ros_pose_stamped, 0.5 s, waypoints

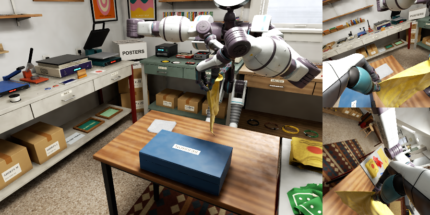R 488 49 1130, 45 4 -89, -8 100 1, 0, tips 16 49 154, 26 62 154, 6 64 155. L 721 50 1124, -26 1 -97, 1 100 0, 0, tips 21 -53 154, 32 -67 156, 6 -61 154. Base. Camera 1655 294 1456, -80 -42 -42, -45 89 -2
right_pose: {position: {x: 0.4881, y: 0.0495, z: 1.1296}, orientation: {x: -0.038, y: 0.972, z: 0.013, w: 0.233}}
right_gripper: {position: 0.0000}
right_thumb: {thumb_x: 0.0161, thumb_y: 0.0489, thumb_z: 0.1540}
right_index: {index_x: 0.0258, index_y: 0.0622, index_z: 0.1544}
right_middle: {middle_x: 0.0062, middle_y: 0.0642, middle_z: 0.1550}
left_pose: {position: {x: 0.7214, y: 0.0502, z: 1.1235}, orientation: {x: -0.004, y: -0.991, z: -0.003, w: 0.131}}
left_gripper: {position: 0.0000}
left_thumb: {thumb_x: 0.0209, thumb_y: -0.0528, thumb_z: 0.1539}
left_index: {index_x: 0.0318, index_y: -0.0668, index_z: 0.1560}
left_middle: {middle_x: 0.0057, middle_y: -0.0615, middle_z: 0.1544}
base: {forward: 0.0000, left: 0.0000, turn_left: 0.000}

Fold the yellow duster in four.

right_pose: {position: {x: 0.4880, y: 0.0495, z: 1.1297}, orientation: {x: -0.038, y: 0.972, z: 0.013, w: 0.233}}
right_thumb: {thumb_x: 0.0242, thumb_y: 0.0771, thumb_z: 0.1435}
right_index: {index_x: 0.0290, index_y: 0.0460, index_z: 0.1486}
right_middle: {middle_x: 0.0065, middle_y: 0.0552, middle_z: 0.1504}
left_pose: {position: {x: 0.7212, y: 0.0502, z: 1.1238}, orientation: {x: -0.004, y: -0.991, z: -0.003, w: 0.131}}
left_thumb: {thumb_x: 0.0246, thumb_y: -0.0797, thumb_z: 0.1428}
left_index: {index_x: 0.0290, index_y: -0.0472, index_z: 0.1479}
left_middle: {middle_x: 0.0067, middle_y: -0.0541, middle_z: 0.1508}
base: {forward: 0.0000, left: 0.0002, turn_left: 0.000}
